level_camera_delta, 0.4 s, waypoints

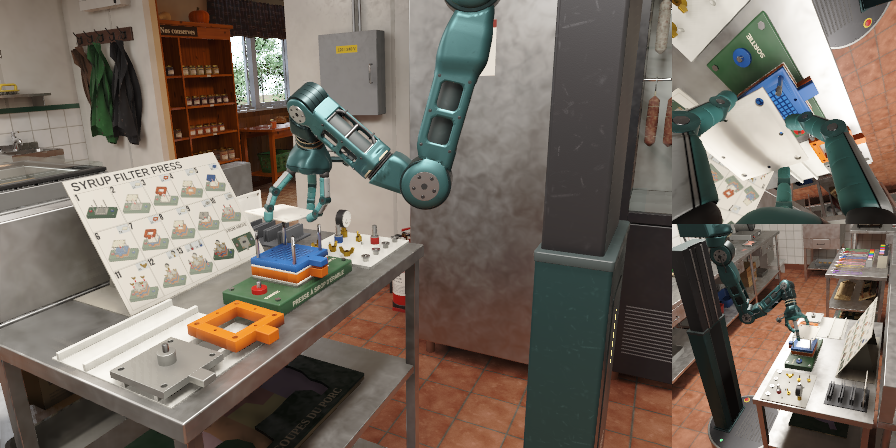R -76 280 1064, -12 99 -3, -9 -4 -100, 90, tips 0 -68 151, 9 5 150, -71 41 151. Base. Camera 435, -1 27 96, 100 4 0

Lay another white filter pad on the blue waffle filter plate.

R510511481506490489485t499524500i490503497m524479504
